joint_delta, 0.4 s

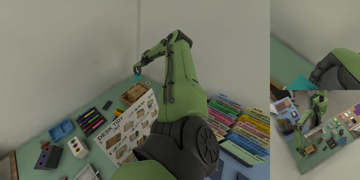R joints -55 121 63 27 121, 529 -582 193, -4 -1 -100, 100 0 -4, 5, tips 16 35 124, 24 55 125, 7 54 125, -10 43 55. Torso joints 704. Base. Head -49 46. Camera 103 -61 680, 46 -52 -72, -75 -66 0

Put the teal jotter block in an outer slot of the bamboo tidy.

R500500501500501495t501514495i499496498m498490494r500500500 T454 B500500500
